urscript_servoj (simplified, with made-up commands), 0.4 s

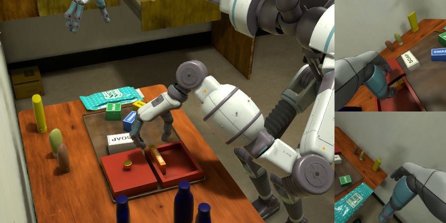R joints 35 87 25 112 83 -79 22, 631 -542 292, 0 0 -100, 100 0 0, 119, tips 21 -14 152, 30 130 154, 6 130 155. L joints 88 24 -47 116 36 -98 39, 724 -11 107, 2 2 -100, -94 35 -1, 55, tips 21 -21 153, 30 -97 154, 5 -95 154. Torso joints 288. Base. Camera 1374 920 972, -50 -66 -56, -80 61 0
right: servoj([0.6083, 1.5231, 0.4329, 1.9624, 1.4454, -1.3750, 0.3789])
right: rq_move(0)
right: set_thumb([0.021, -0.014, 0.152])
right: set_index([0.030, 0.130, 0.154])
right: set_middle([0.006, 0.130, 0.155])
left: servoj([1.5363, 0.4269, -0.8202, 2.0271, 0.6330, -1.7097, 0.6794])
left: rq_move(138)
left: set_thumb([0.021, -0.021, 0.153])
left: set_index([0.030, -0.097, 0.154])
left: set_middle([0.005, -0.095, 0.154])
set_torso([0.288])
set_base([0.000, 0.000, 0.0000])

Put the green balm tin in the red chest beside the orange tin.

right: servoj([0.6085, 1.5195, 0.4340, 1.9626, 1.4442, -1.3764, 0.3778])
left: servoj([1.5922, 0.2651, -0.9149, 1.9520, 0.6001, -1.7169, 0.7024])
left: rq_move(118)
left: set_thumb([0.021, -0.016, 0.153])
left: set_index([0.029, -0.101, 0.154])
left: set_middle([0.005, -0.099, 0.154])
